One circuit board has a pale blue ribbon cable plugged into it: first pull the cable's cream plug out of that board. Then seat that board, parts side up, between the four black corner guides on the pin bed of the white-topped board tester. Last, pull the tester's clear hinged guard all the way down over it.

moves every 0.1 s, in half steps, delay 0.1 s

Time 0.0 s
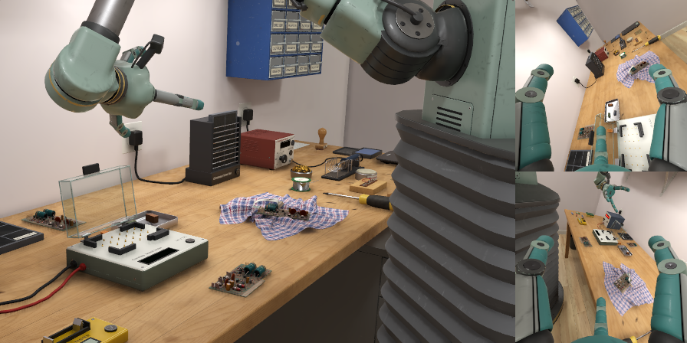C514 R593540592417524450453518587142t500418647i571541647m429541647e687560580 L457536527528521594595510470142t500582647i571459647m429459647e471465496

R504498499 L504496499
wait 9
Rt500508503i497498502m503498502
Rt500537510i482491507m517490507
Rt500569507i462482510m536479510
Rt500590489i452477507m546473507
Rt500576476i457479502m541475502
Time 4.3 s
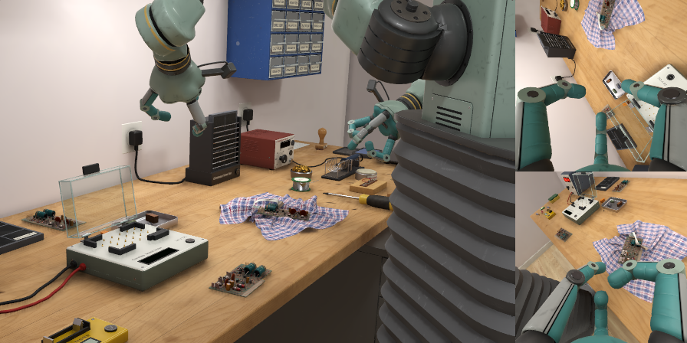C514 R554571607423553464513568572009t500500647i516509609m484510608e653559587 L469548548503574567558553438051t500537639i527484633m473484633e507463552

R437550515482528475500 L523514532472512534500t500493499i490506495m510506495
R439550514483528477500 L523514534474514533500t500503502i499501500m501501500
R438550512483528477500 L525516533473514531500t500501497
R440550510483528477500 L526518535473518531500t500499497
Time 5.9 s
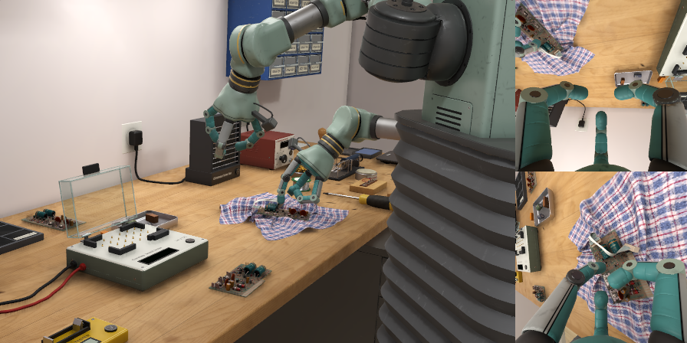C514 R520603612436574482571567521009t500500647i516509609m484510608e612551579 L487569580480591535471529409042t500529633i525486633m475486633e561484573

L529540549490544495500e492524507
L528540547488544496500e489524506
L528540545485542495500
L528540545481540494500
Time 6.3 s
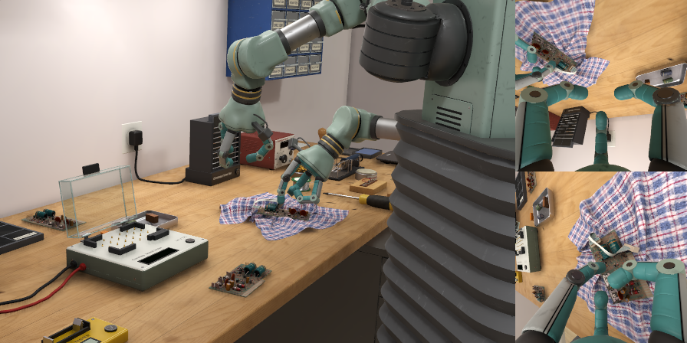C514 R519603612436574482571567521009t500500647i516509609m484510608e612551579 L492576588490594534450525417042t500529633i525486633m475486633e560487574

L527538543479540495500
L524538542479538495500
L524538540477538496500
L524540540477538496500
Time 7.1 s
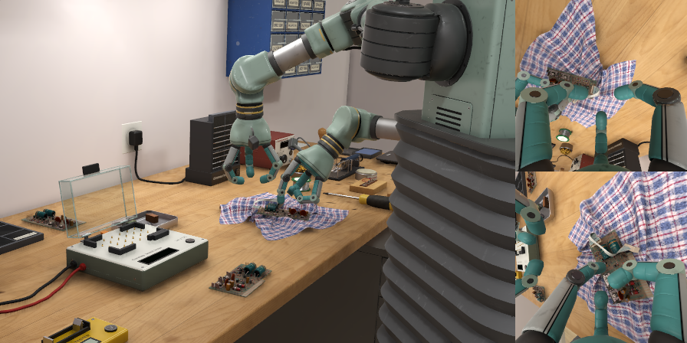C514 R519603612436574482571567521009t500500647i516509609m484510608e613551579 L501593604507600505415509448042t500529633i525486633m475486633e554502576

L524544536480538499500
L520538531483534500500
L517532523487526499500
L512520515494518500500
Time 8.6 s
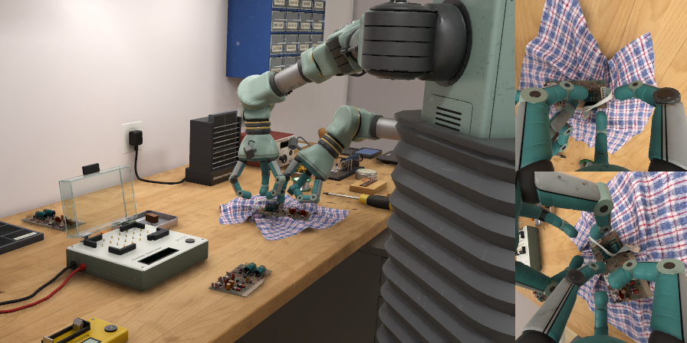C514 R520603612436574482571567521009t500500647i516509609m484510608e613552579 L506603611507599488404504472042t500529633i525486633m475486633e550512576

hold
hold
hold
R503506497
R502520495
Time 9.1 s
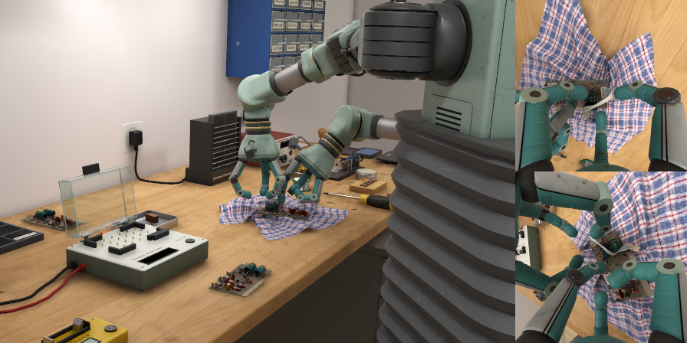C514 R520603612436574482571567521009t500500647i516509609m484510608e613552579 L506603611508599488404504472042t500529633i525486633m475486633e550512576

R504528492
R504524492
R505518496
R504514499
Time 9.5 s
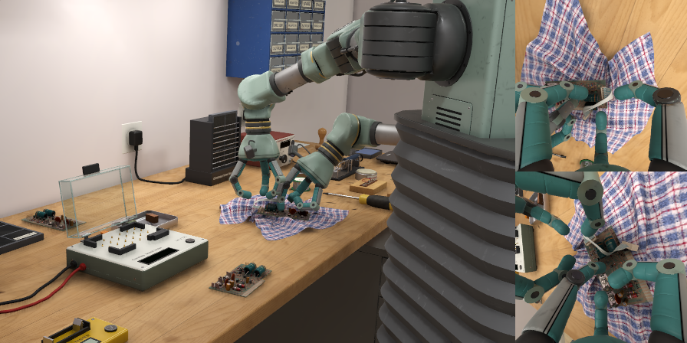C514 R520608611435574482571567521009t500500647i516509609m484510608e612552577 L506603611508599488404504472042t500529633i525486633m475486633e550512576

R504512499
R503512497
R505510496
Rt500502499 L502496499
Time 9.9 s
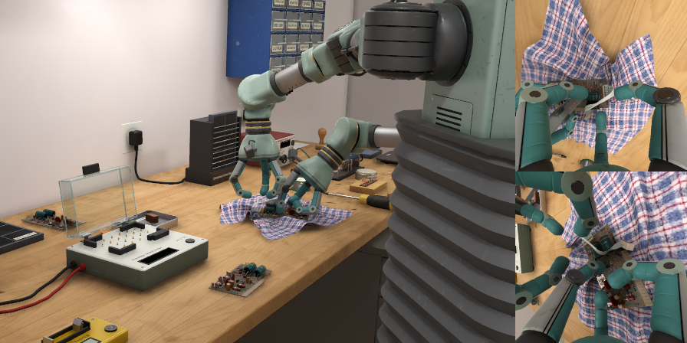C514 R519610612435574482571567521010t500498647i516509609m484510608e610551577 L506603611507599488404504472042t500529633i525486633m475486633e550512576

hold
Rt500503499
Rt500504498
hold
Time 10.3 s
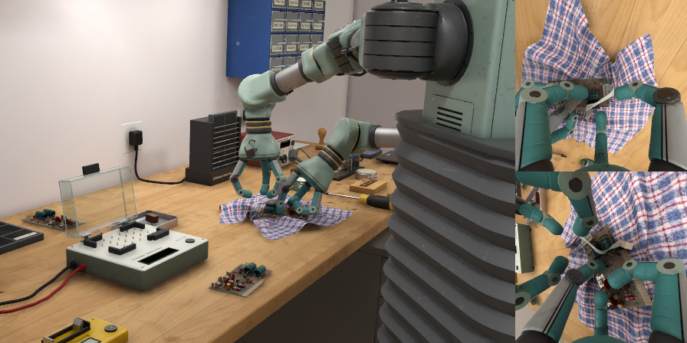C514 R520610612435574482571568521011t500498648i516509609m484510608e610551577 L506603611507599488404504472042t500529633i525486633m475486633e550513576

R504510494t500505498
R504514494
R505516496t500505498 L500502496502500499500
R507518495 L495514493507498497500
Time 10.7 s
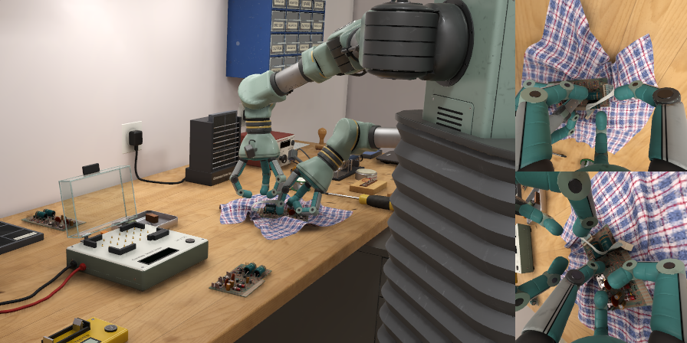C514 R519610612435573482570568521010t500499647i516509609m484510608e609551576 L506602611507599488404504472042t500529633i525486633m475486633e550513576

R507520495 L492526490511498494500
Rt500505497 L491532493511498494500
R506522493t500506497 L494532496507498495500e478514498
L497530499
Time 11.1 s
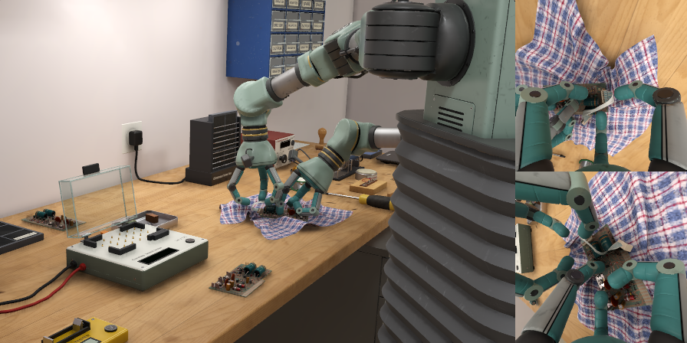C514 R519610612434573482570568521010t500498647i516509609m484510608e608550576 L505608610511599494405508471042t500529633i525486633m475486633e547514576

L500524500
Rt500507497
hold
L500500500
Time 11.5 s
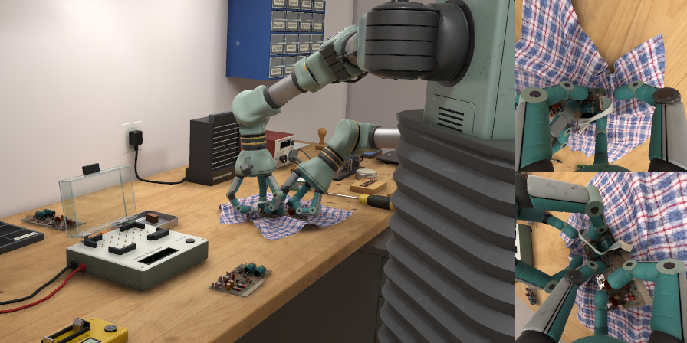C514 R519610612434573482570568521010t500498647i516509609m484510608e608550576 L505611610511599494405509471042t500529633i525486633m475486633e546516576

Rt500508497
hold
Rt500508496
Rt500508496
L498500501
R507522495 L496500501
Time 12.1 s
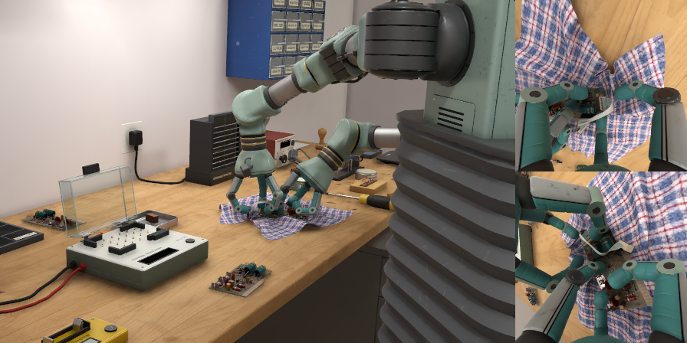C514 R519610612434573482570568521010t500499647i516509609m484510608e608550576 L505611610511599494405509471042t500529633i525486633m475486633e546516576

Rt500508496
hold
hold
L500500500
L500504500
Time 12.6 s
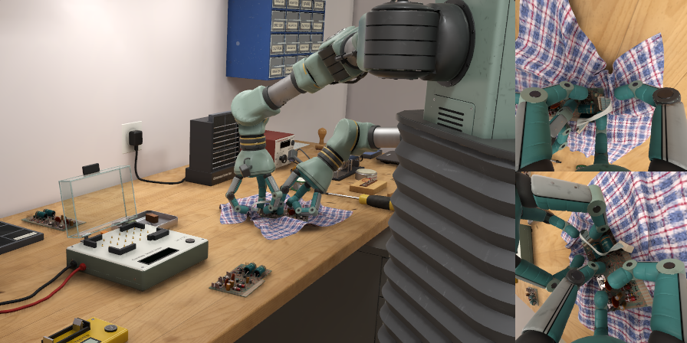C514 R519610612434573481570569521009t500500647i516509609m484510608e608550576 L505611610511599494405509471042t500529633i525486633m475486633e545517576

L500506500
L500506500
Rt500508496 L500506500
L500506500
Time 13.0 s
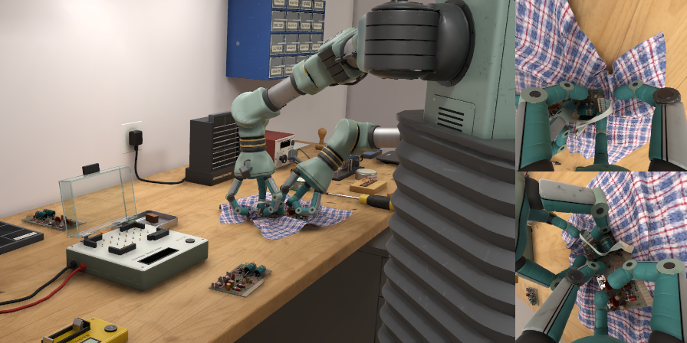C514 R519610612434573481570569521009t500500647i516509609m484510608e608550576 L505612610511599494405509471042t500529633i525486633m475486633e545518575

L500508500
L500508500
L499498498
Lm498499502
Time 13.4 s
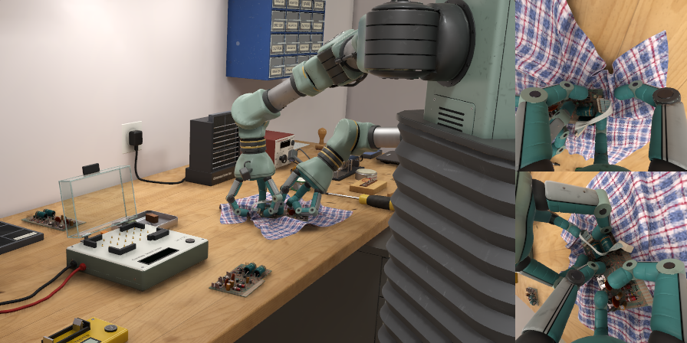C514 R519610612434573482570568521009t500500647i516509609m484510608e608550576 L505613611511599495405509471041t500529633i525486633m476486631e545518575

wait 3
Lm498499501
hold
L500498500
Lt500494500i495502500m504502501
Lm504502500
L499498498i495503500m505503500
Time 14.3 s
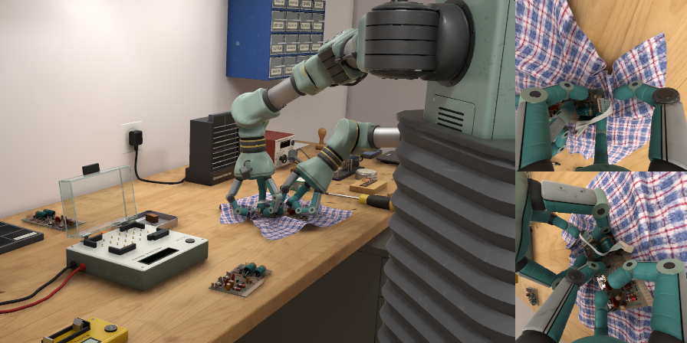C514 R519610612434573481570568521009t500500647i516509609m484510608e608550576 L505612610511599494405509471037t500526633i523487633m476486633e545518575

L499498498t500497500i495503500m501500500
Li495503500
Lt500497500i495503500m500500499
R509522495500502496500 Lt500497500i495503500
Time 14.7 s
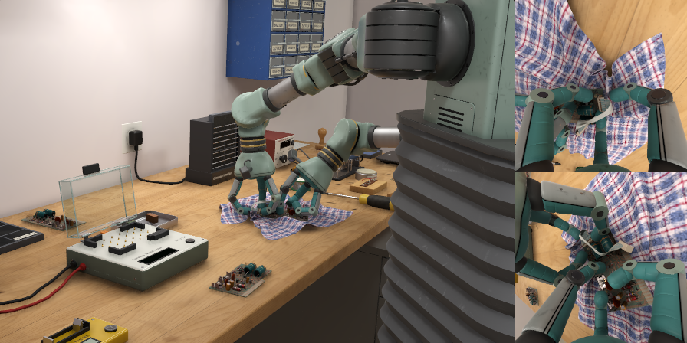C514 R519610612434573481570568521009t500500647i516509609m484510608e608550576 L505612610511599494405509471030t500522633i518489633m478487633e545518576

Lt500496500i495503500
Lt500496500i495503500
Lt500496500i499501500
Lt500496500i500500499
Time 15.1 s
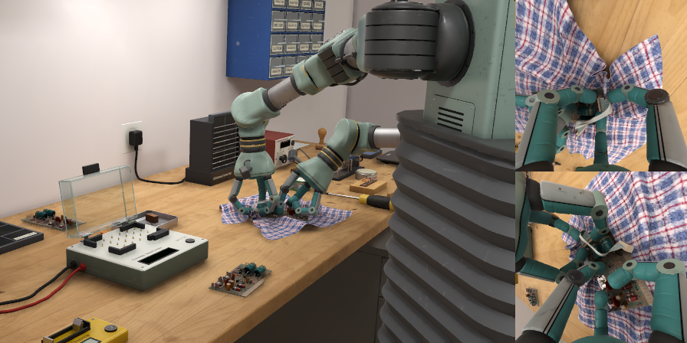C514 R519610612434573482570568520009t500500647i516509609m484510608e608550576 L505612610511599494405509471025t500519633i514492634m477486633e545517576

Lt500496499
Lt500495499
Lt500495499i499501499
Lt500497497i493504495m506504497
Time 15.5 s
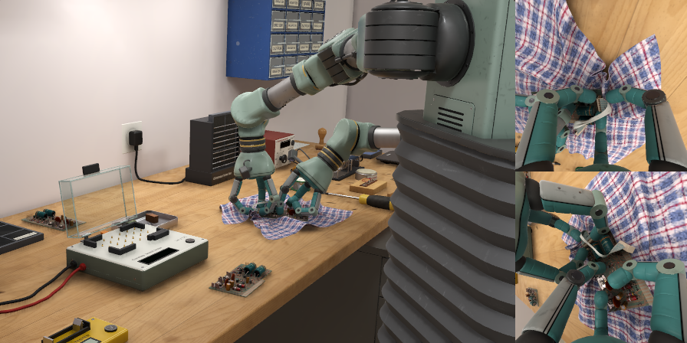C514 R519610612434573482570568520009t500500646i516509609m484510608e608550576 L505612610511599494405509471023t500515633i514491634m477486633e545518575

Lt500491492i484509488m515509491
Lt500484487i477514479m523514483
Lt500483487i474514475m525514480
Li474513476m524514482
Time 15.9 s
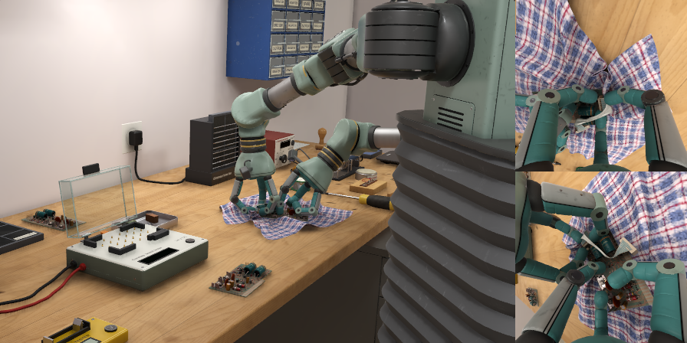C514 R519610612434573482570568520009t500500647i516509609m484510608e608550576 L505612610511599494405509471018t500512630i514494633m480488631e545518576

Lt500485489
hold
Lt500485489
Li473514475
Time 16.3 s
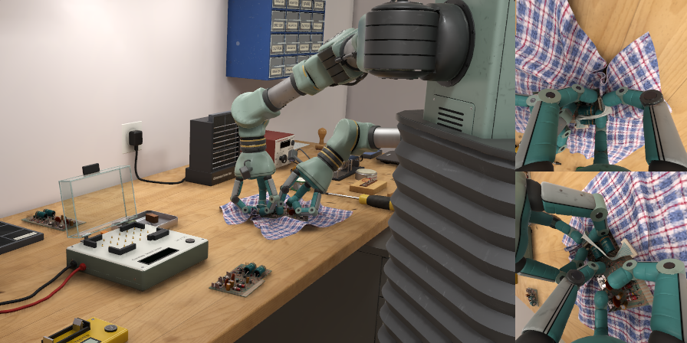C514 R519610612434573482570568520009t500500647i516509609m484510608e608550576 L505612610511599494405509471018t500511630i514494633m480488631e545518576

Lm524514481
Lt500485489i473514474
hold
Lt500487490i475513476m523514482
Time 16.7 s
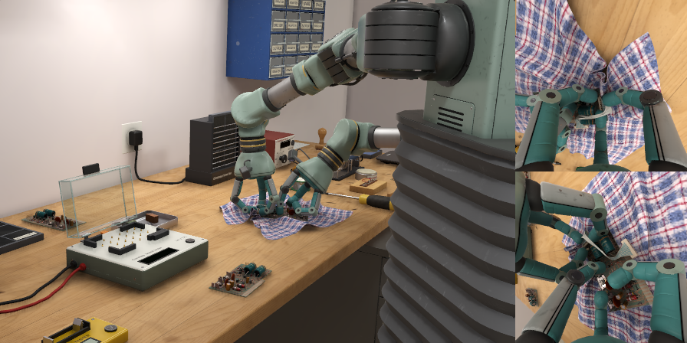C514 R519610612434573482570568520009t500500647i516509609m484510608e608550576 L505612610511599494405509471017t500511630i514493634m480488632e545518576

Lt500495496i485507487m516510491
Lt500507501i499499496m505503498
Lt500512503i506495499m500501501
Lt500511502i509494500
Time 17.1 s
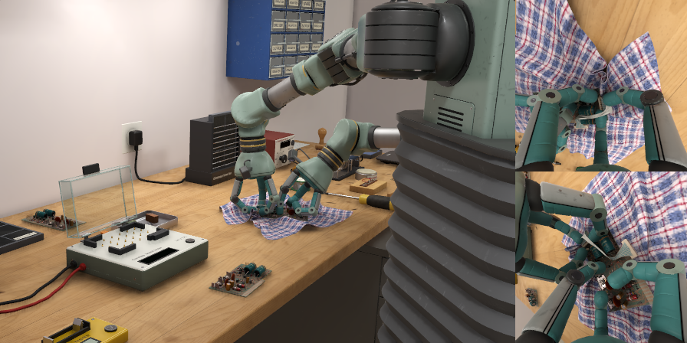C514 R519610612434573482570568520009t500500647i516509609m484510608e608550576 L505612610511599494405509471017t500514631i512494632m480488632e545517576

Lt500507501i508495502
Rt500508497 Lt500502500i503498501
Lt500499499
Lm502501499
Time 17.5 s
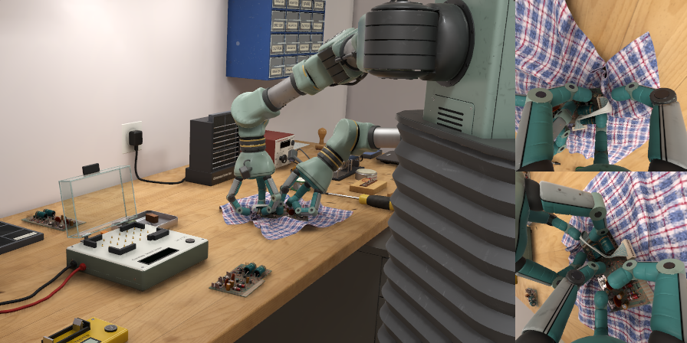C514 R519610612434573482570568521009t500500647i516509609m484510608e608550576 L505612610511599494405509471033t500525633i520488633m478488633e545517576

L499496498t500499500
Rt500508496 L499494498m503502499
hold
hold
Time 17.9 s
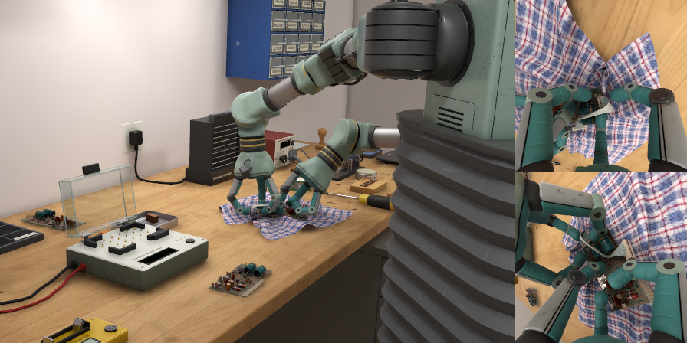C514 R519610612434573482570568521009t500500647i516509609m484510608e608550576 L505612610511599494405509471032t500523633i520488633m479488633e546517576

hold
hold
Rt500508495 Lt500497500i497502500
Lt500495500i495503500m501501500
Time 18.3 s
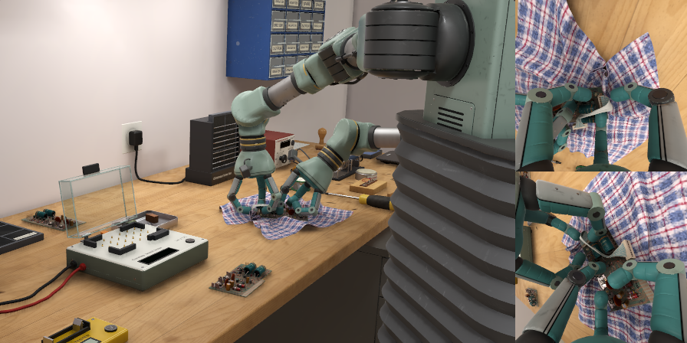C514 R519610612434573482570568521009t500500647i516509609m484510608e608550576 L505612610511599494405509471031t500523633i520488633m480488633e546517576

hold
Rt500508496 L501500497t500496500i495503500
Lt500496500i495503500
Lt500496500i495503500m501501499
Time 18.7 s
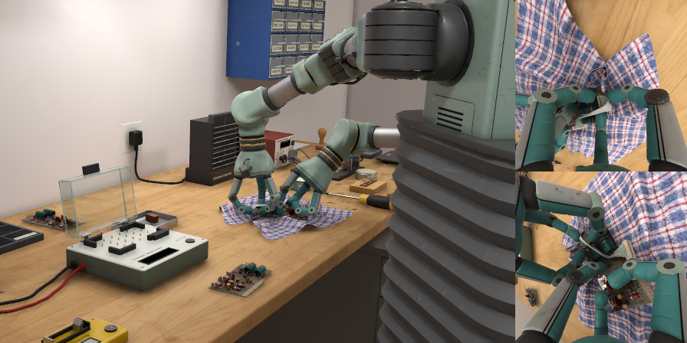C514 R519610612434573482570568521009t500500646i516509609m484510608e608550576 L505612610511599494405509471023t500518633i515492633m479488634e546517576

Lt500496499i495503499
Lt500498499i495503499m501501499
Lt500498498i497502498m504503498
Lt500496497i495503496m507504497
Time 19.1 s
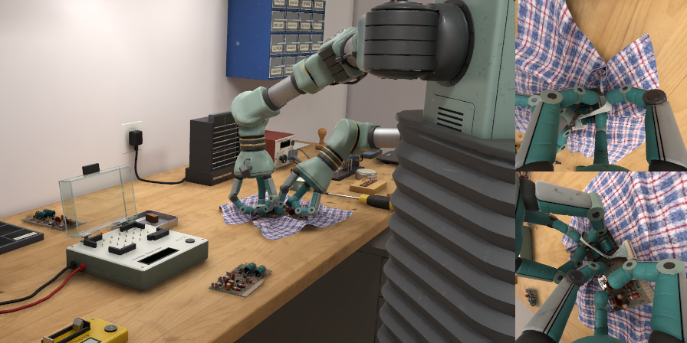C514 R519610612434573482570568521009t500500647i516509609m484510608e608550576 L505612610511599494405509471020t500517633i511494633m479488633e546517576

L500500500
hold
hold
R510522492t500508496
